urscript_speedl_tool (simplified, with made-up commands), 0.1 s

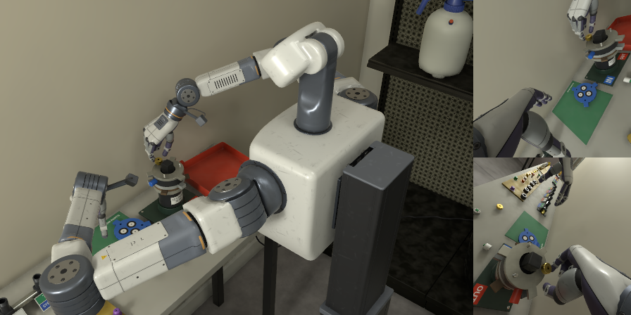R -246 1051 1393, -11 98 14, -78 0 -62, 13, tips 15 28 124, 15 69 125, 6 43 74, -10 40 66, -21 39 59. L -374 1038 1096, 0 100 0, 43 0 -90, 96, tips 15 12 123, 21 -106 124, 4 -106 125, -13 -107 122, -28 -104 102. Base. Camera 1227, -1 61 80, 100 1 0

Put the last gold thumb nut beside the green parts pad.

right: speedl(in_tool([0.073, 0.004, -0.014, 0.00, 0.00, 0.00]), a=5)
right: rq_move(215)
right: set_thumb([-0.003, -0.013, -0.001])
right: set_index([0.000, 0.000, 0.000])
right: set_middle([0.000, 0.000, 0.000])
right: set_ring([0.000, 0.000, 0.000])
right: set_little([0.000, 0.000, 0.000])
left: speedl(in_tool([0.000, 0.000, 0.000, 0.00, 0.00, 0.00]), a=5)
left: rq_move(0)
left: set_thumb([0.000, 0.000, 0.000])
left: set_index([0.000, 0.000, 0.000])
left: set_middle([0.000, 0.000, 0.000])
left: set_ring([0.000, 0.000, 0.000])
left: set_little([0.000, 0.000, 0.000])
set_base([0.000, 0.000, 0.00])
